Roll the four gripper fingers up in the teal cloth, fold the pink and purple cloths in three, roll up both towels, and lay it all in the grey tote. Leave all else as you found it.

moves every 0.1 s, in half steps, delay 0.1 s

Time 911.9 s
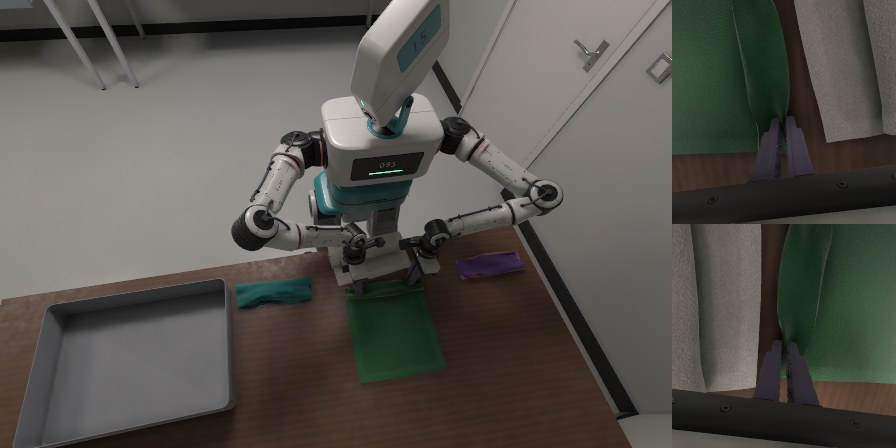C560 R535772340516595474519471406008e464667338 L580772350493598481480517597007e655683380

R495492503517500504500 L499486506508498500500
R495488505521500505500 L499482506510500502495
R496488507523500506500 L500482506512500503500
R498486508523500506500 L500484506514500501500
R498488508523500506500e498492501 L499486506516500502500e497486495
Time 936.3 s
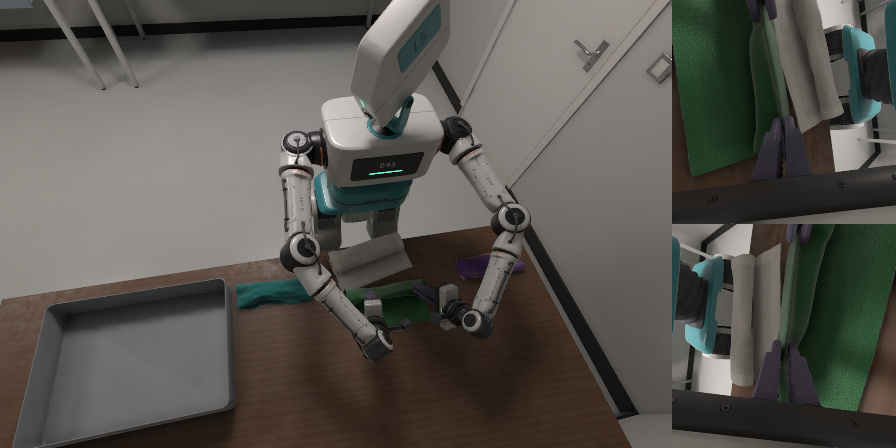C560 R545763333508568573514572432009e491692336 L581762341463568564486428568005e630693365

R502510478500500500500 L506510475
R503510480499502498500 L506510477498500500500
R505510481 L505512479496498501500
R503510480497502497500 L506512477494496500500
R502510482495504497500 L505512479492496500500
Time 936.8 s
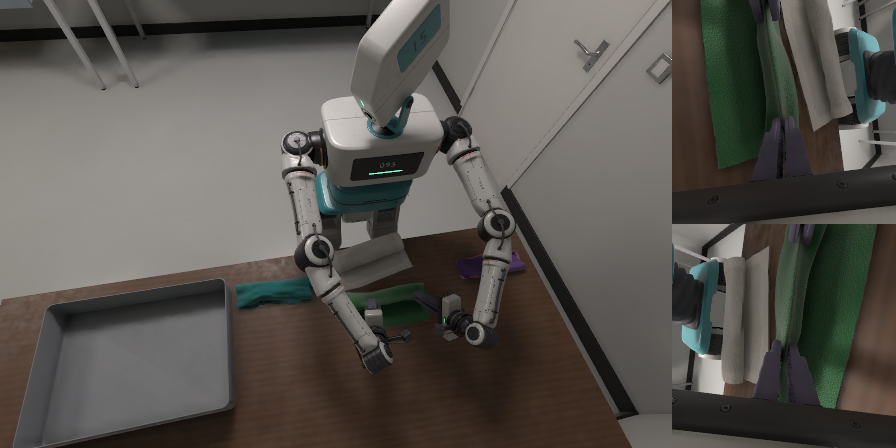C560 R546765327510568572515571431009e498696337 L583765334462569562485430570005e623696363

R501506488 L503508486
hold
hold
hold
R500500502500500500507 L500498502500500500510e504490501
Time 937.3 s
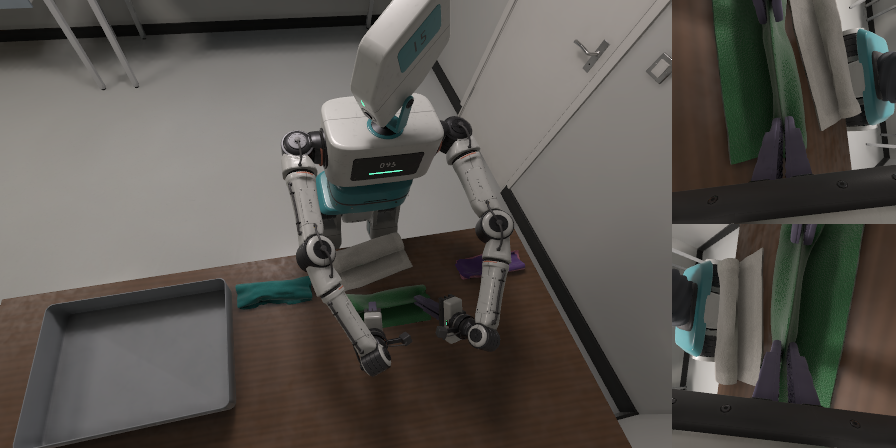C560 R546766326512569571514570430009e498696337 L583766332461570560485431571005e623696363

R499500506500500500510 L499498506
R499498506500500500505 L499498506
R499496504500500500512 L499498504500500500508
R500496502 L500496502
R500494500 L500494502
